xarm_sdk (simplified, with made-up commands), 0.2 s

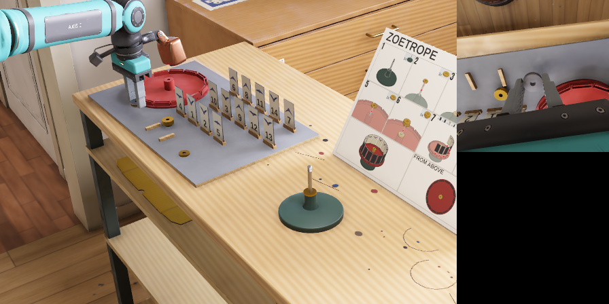R 562 344 63, 0 0 -100, -26 96 0, 31. Camera 178 -1332 888, 30 81 -51, 92 -39 -8
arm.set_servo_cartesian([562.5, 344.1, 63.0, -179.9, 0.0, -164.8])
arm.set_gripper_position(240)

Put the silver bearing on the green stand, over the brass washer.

arm.set_servo_cartesian([581.4, 285.5, 86.8, -179.8, 0.1, -164.8])
arm.set_gripper_position(7)
